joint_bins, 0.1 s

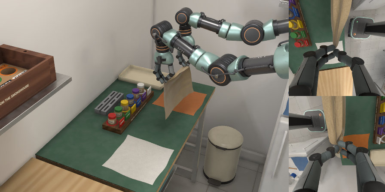R joints 60 -13 39 -3 -109 10, 630 -98 335, -18 2 -98, 98 2 -18, 0, tips 0 -1 144, 12 10 146, -12 13 145. L joints 54 -12 53 -2 -112 10, 628 109 340, -10 -7 -99, -99 -1 10, 0, tips 0 -1 143, 12 -12 145, -12 -11 145. Torso joints 942. Base. Camera -33 1274 1106, 47 -70 -54, -83 -56 2

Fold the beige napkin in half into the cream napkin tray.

132 128 120 129 132 128 0 128 128 128 128 128 128 128 128 128 130 129 123 129 130 128 0 128 128 128 128 128 128 128 128 128 128 133 130 127
